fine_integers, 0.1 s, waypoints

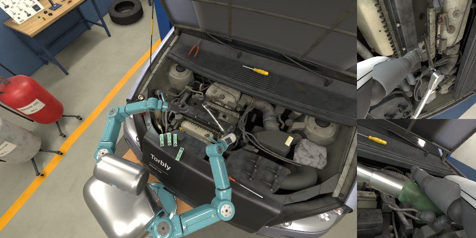R 701 -174 1008, 38 20 -91, 87 -42 27, 0, tips 66 95 79, 21 32 70, 5 33 60. L 662 124 1111, 63 -73 27, -25 15 96, 0, tips 64 -96 80, 23 -80 105, 5 -84 111. Base. Camera 247 -279 2006, 30 37 -88, 70 -71 -7
70057,-17431,100812,25186,16733,6703,0,6595,9526,7874,2079,3188,6981,540,3300,5973,66218,12445,111071,12589,4086,6875,0,6439,-9562,7985,2315,-8039,10511,460,-8376,11095,0,0,0

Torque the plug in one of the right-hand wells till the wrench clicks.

67819,-16750,100938,25853,15449,6795,0,6510,9522,8037,2203,3512,6276,526,3882,5485,66224,12455,111084,12566,4157,6994,0,6446,-9540,8013,2307,-8080,10516,463,-8376,11089,-2,34,-4
